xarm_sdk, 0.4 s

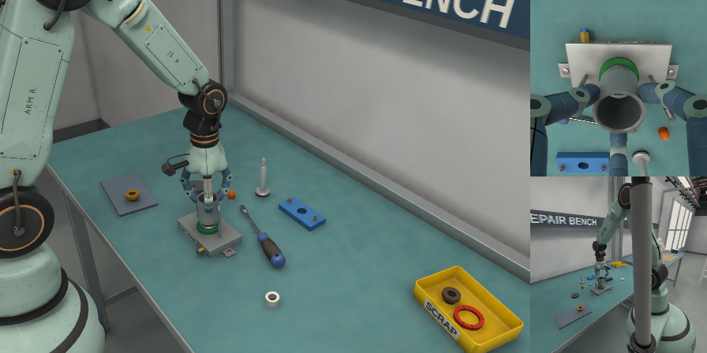R 362 -3 963, 0 0 -100, 54 84 0, 41, tips 0 -28 146, 25 14 146, -25 14 146. Base. Camera -123 -710 1591, 57 61 -55, 74 -67 3
arm.set_servo_cartesian([362.1, -2.8, 962.5, -179.8, 0.0, 147.5])
arm.set_gripper_position(245)
arm.move_thumb(0.0, -27.8, 145.8)
arm.move_index(25.1, 14.3, 145.9)
arm.move_middle(-24.9, 14.3, 146.0)
base.move(0.0, 0.0, 0.0)

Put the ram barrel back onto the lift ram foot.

arm.set_servo_cartesian([361.2, -3.2, 954.0, -179.8, 0.0, 147.5])
arm.set_gripper_position(155)
arm.move_thumb(0.0, -8.4, 137.2)
arm.move_index(0.3, 0.4, 132.2)
arm.move_middle(1.0, 0.1, 132.1)
